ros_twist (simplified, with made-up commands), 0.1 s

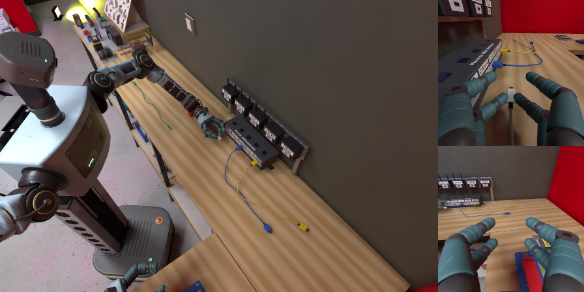R 395 -362 1075, 83 52 -21, 53 -85 0, 44, tips 19 -30 131, 19 30 131, -19 29 131, -19 -30 131. L 517 323 905, 68 -71 -20, -72 -69 -1, 42, tips 19 29 131, 19 -29 131, -19 -11 129, -19 11 129. Base. Camera 580 -488 1852, -5 62 -79, 100 7 0

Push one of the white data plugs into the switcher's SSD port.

right_twist: {linear: {x: 0.000, y: 0.000, z: 0.000}, angular: {x: 0.00, y: 0.00, z: 0.00}}
right_gripper: {position: 0.044}
right_thumb: {thumb_x: 0.000, thumb_y: 0.000, thumb_z: 0.000}
right_index: {index_x: 0.000, index_y: 0.000, index_z: 0.000}
right_middle: {middle_x: 0.000, middle_y: 0.000, middle_z: 0.000}
right_ring: {ring_x: 0.000, ring_y: 0.000, ring_z: 0.000}
left_twist: {linear: {x: 0.039, y: -0.074, z: 0.031}, angular: {x: 0.03, y: -0.04, z: 0.73}}
left_gripper: {position: 0.042}
left_thumb: {thumb_x: 0.000, thumb_y: 0.000, thumb_z: 0.000}
left_index: {index_x: 0.000, index_y: 0.000, index_z: 0.000}
left_middle: {middle_x: 0.000, middle_y: 0.000, middle_z: 0.000}
left_ring: {ring_x: 0.000, ring_y: 0.000, ring_z: 0.000}
cmd_vel: {linear: {x: 0.000, y: 0.000}, angular: {z: 0.00}}
